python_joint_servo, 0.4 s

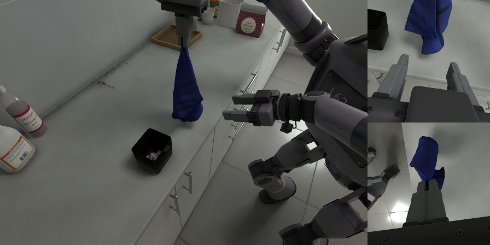R joints 135 18 -115 45 -55 112 -27, 511 -233 332, 4 -1 -100, 79 -62 3, 4. L joints 123 5 -109 120 -143 52 -73, 398 -129 161, 65 -63 -43, -69 -72 2, 60. Torso joints 240. Camera 617 265 599, -12 -64 -76, -97 22 -4
right.servo_j([2.349, 0.319, -2.013, 0.789, -0.954, 1.946, -0.478])
right.gripper.move(0.004)
left.servo_j([2.149, 0.089, -1.897, 2.086, -2.502, 0.909, -1.276])
left.gripper.move(0.060)
torso.move(0.240)

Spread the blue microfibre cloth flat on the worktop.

right.servo_j([2.370, 0.301, -2.083, 0.778, -0.900, 1.934, -0.094])
right.gripper.move(0.000)
left.servo_j([2.106, 0.008, -1.900, 1.992, -2.541, 0.960, -1.241])
